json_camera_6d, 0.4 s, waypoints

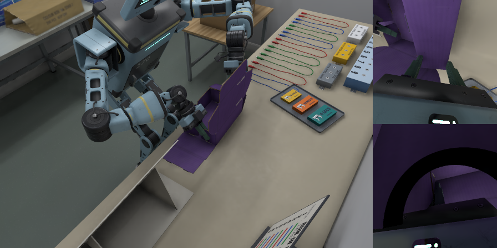R 84 49 1164, 60 77 20, 60 -60 53, 2. L 214 -150 1251, 4 98 21, 70 -18 69, 59. Base. Camera 913, -7 -69 -72
{"right": {"position": [0.084, 0.049, 1.164], "rotation": [-0.527, 0.196, 0.827, 0.602, -0.602, 0.526], "gripper": 0.002}, "left": {"position": [0.214, -0.150, 1.251], "rotation": [-0.714, -0.119, 0.690, 0.699, -0.182, 0.692], "gripper": 0.059}, "base": [0.000, 0.000, 0.000]}

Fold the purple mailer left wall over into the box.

{"right": {"position": [0.086, 0.053, 1.169], "rotation": [-0.527, 0.202, 0.825, 0.599, -0.600, 0.530], "gripper": 0.000}, "left": {"position": [0.191, -0.119, 1.266], "rotation": [-0.672, -0.035, 0.740, 0.688, -0.399, 0.606], "gripper": 0.041}, "base": [0.000, 0.000, 0.000]}
